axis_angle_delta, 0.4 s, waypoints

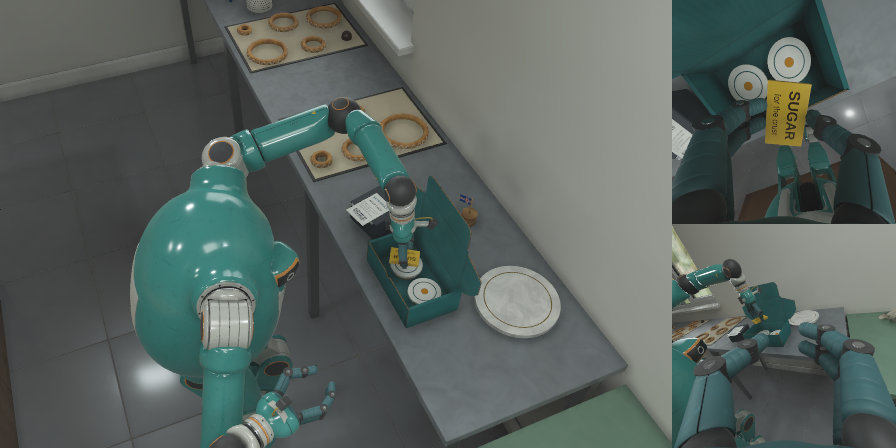R 190 -402 312, 80 59 -10, 56 -80 -19, 32, tips 0 -25 145, 12 24 146, -12 24 146. L 466 -2 175, 13 -1 -99, -27 -96 -2, 42, tips 0 32 145, 12 -26 147, -12 -27 146. Base. Camera 102 -1068 1548, 11 65 -75, 99 -15 1

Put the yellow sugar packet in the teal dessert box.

right position: 0.1 0.0 0.0; rotation: -0.06 0.34 -0.94 0.1; gripper: 3.3; thumb: 0.0 0.0 0.0; index: 0.0 0.0 0.0; middle: 0.0 0.0 0.0
left position: 0.1 0.0 0.0; rotation: 0.66 0.75 0.02 0.1; gripper: 2.7; thumb: 0.0 -0.5 -0.1; index: 0.0 0.4 -0.1; middle: 0.0 0.2 0.0
base: -2.1 -4.3 10.7
